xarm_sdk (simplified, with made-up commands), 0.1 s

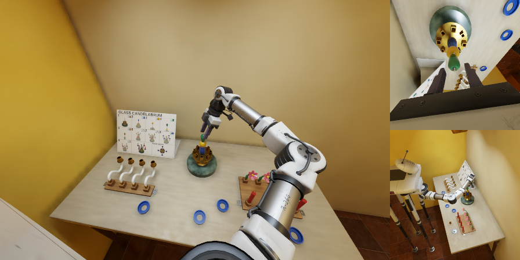R 762 185 1045, -20 29 -94, -82 -57 0, 45. Base. Camera 250 32 1483, 73 29 -62, 37 -93 0
arm.set_servo_cartesian([762.1, 185.0, 1045.1, -179.9, 20.4, -55.4])
arm.set_gripper_position(348)
base.move(0.0, 0.0, 0.0)

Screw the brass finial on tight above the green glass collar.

arm.set_servo_cartesian([749.9, 155.9, 1071.1, -179.1, 18.8, -52.8])
arm.set_gripper_position(426)
